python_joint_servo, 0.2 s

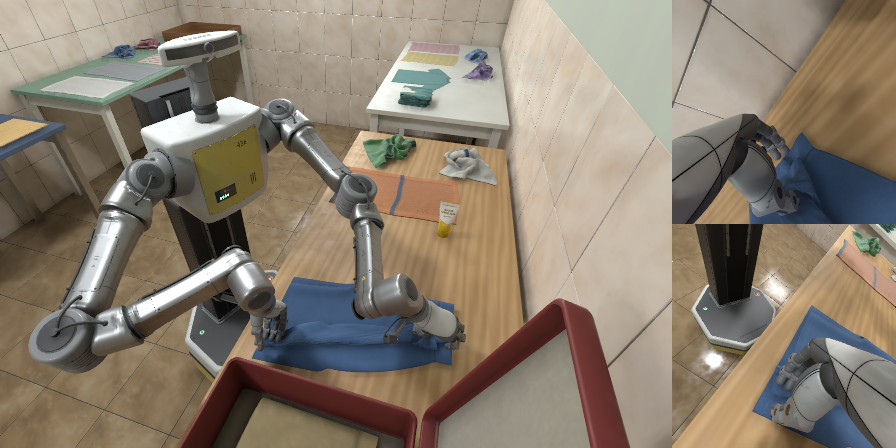R joints 45 62 -46 132 85 -88 -38, 477 -239 34, 14 -36 -92, -33 86 -39, 27, tips 15 29 134, 25 72 135, 7 72 136, -11 73 131. L joints 78 6 -72 44 36 -89 71, 806 33 35, -13 32 -94, -93 -37 1, 54, tips 13 -16 134, 24 -86 135, 6 -86 135, -11 -86 131. Torso joints 623. Base. Camera 935 -513 834, -49 59 -64, 77 63 0
right.servo_j([0.777, 1.077, -0.803, 2.300, 1.484, -1.538, -0.670])
right.gripper.move(0.027)
right.move_thumb(0.015, 0.029, 0.134)
right.move_index(0.025, 0.072, 0.135)
right.move_middle(0.007, 0.072, 0.136)
right.move_ring(-0.011, 0.073, 0.131)
left.servo_j([1.354, 0.108, -1.254, 0.775, 0.637, -1.551, 1.232])
left.gripper.move(0.054)
left.move_thumb(0.013, -0.016, 0.134)
left.move_index(0.024, -0.086, 0.135)
left.move_middle(0.006, -0.086, 0.135)
left.move_ring(-0.011, -0.086, 0.131)
torso.move(0.623)
base.move(0.000, 0.000, 0.000)

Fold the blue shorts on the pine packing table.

right.servo_j([0.776, 1.090, -0.803, 2.293, 1.478, -1.541, -0.687])
right.move_index(0.025, 0.073, 0.135)
left.servo_j([1.349, 0.124, -1.243, 0.809, 0.631, -1.558, 1.244])
left.move_thumb(0.013, -0.015, 0.134)
